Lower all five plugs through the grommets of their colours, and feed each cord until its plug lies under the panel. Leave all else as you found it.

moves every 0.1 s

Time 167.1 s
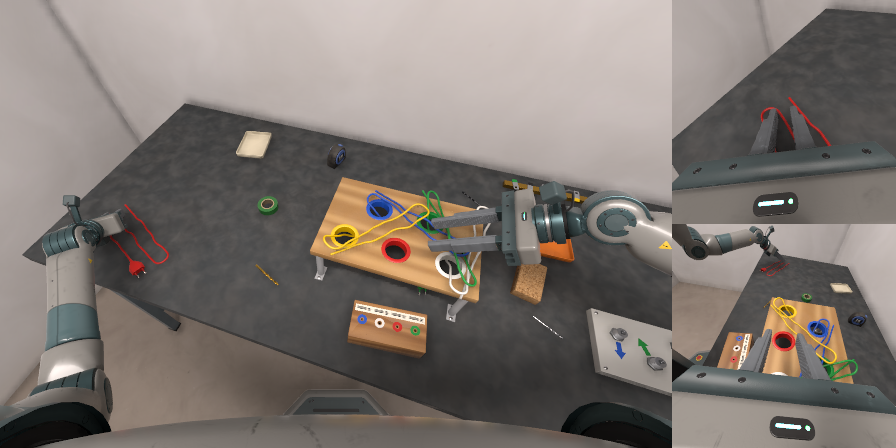C555 R548624332421556526532500595045e659582252 L336678389471559575593500536024e391641260 E500554

L499516500500499500500
hold
hold
hold
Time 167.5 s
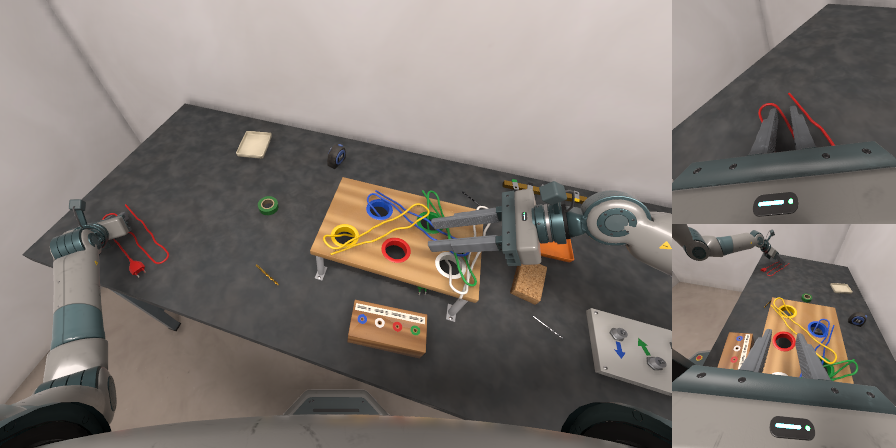C555 R548624332421556526532500595045e659582252 L336681389470559575593500537024e392641261 E500554

L500500499500500500476
hold
hold
hold
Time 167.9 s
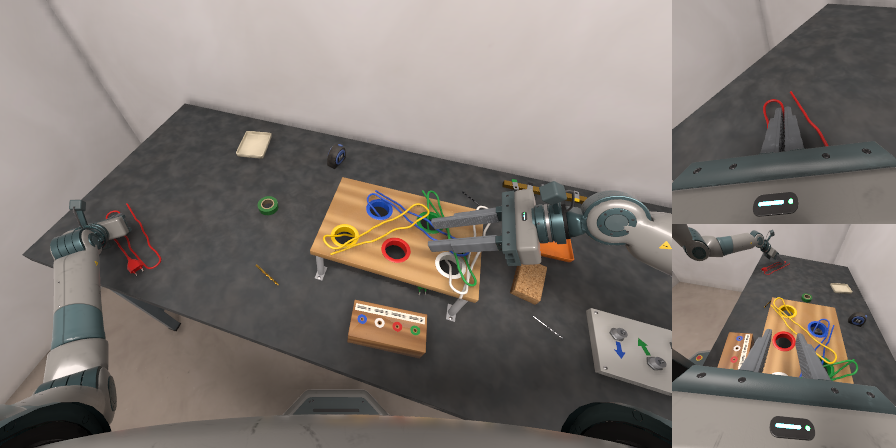C555 R548624332421556526532500595045e659582252 L336682389470559575593500537004e392642261 E500554

hold
hold
R502500498500500501500 L500497498
R505500496500499501500 L500494498
R510500493500498502500 L501489497
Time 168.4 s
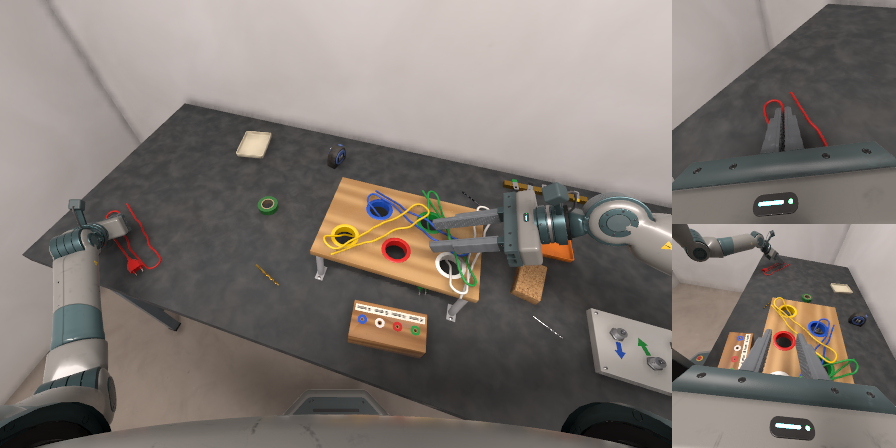C555 R549624332421555526531500595045e660582251 L336681389470559575593500537004e392642261 E500554

R515500489500496503500 L502484495500501500500
R521501486500495504500 L504478494
R526502483501494505500 L505473492500502500500e498501493
R529502482501493505500 L507467490501503500500e496500491
